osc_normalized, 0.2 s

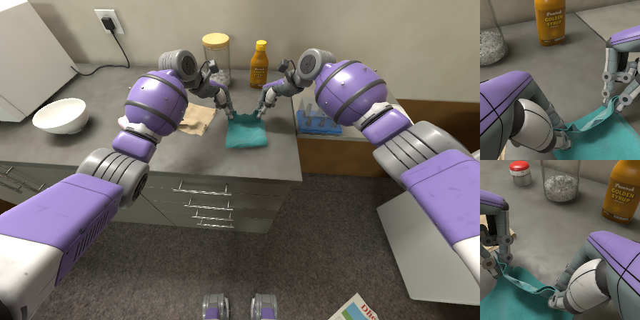R 620 -65 950, -31 44 -84, 94 24 -22, 0, tips 15 39 125, 17 52 126, 7 45 63, -10 43 55. L 613 28 952, -29 -44 -85, -95 20 22, 0, tips 14 -38 126, 17 -51 126, 6 -45 63, -10 -43 56. Base. Head 0 54. Camera 140 0 1349, 58 0 -81, 0 -100 0

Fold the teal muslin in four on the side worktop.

[0.015, 0.003, -0.011, -0.002, 0.017, 0.004, 1.00, 0.000, 0.000, 0.000, 0.000, 0.000, 0.000, 0.000, 0.000, 0.000, 0.000, 0.000, 0.000, 0.014, 0.000, -0.011, -0.001, 0.016, -0.002, 1.00, 0.000, 0.000, 0.000, 0.000, 0.000, 0.000, 0.000, 0.000, 0.000, 0.000, 0.000, 0.000, 0.000, 0.000, 0.000, 0.000, 0.000]
